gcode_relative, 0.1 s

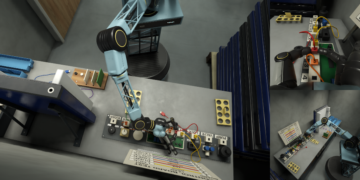R 902 42 71, 30 83 -46, 94 -35 0, 19, tips 0 -24 158, 30 125 157, 0 18 160, -30 125 157. Base. Camera 993 -209 1140, -36 3 -93, 15 99 -3

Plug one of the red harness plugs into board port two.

G91 G1 X0.0 Y0.0 Z0.0 A0.0 B0.0 C0.0 S1.6
M100 (middle) 0.0 -1.2 -1.4
